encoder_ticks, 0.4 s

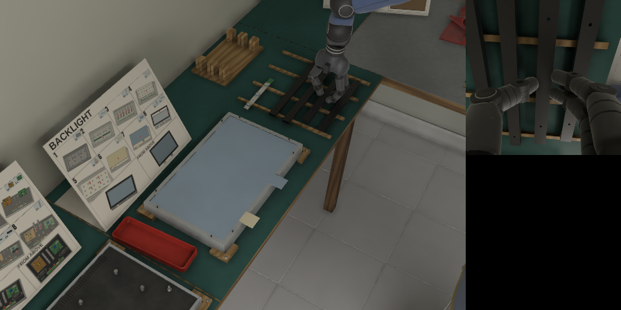R joints 96 60 -123 88 -61 2 -62, 760 -582 40, 4 -1 -100, -100 0 -4, 17, tips 0 -19 176, 15 20 178, -15 20 178. Torso joints 755. Base. Camera 241 809 1304, 36 -57 -74, -84 -54 0
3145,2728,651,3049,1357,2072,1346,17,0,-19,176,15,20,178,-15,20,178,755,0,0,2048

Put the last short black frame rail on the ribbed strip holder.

3132,2725,649,3044,1372,2066,1347,2,0,10,161,15,-4,168,-15,-4,168,756,0,0,2048
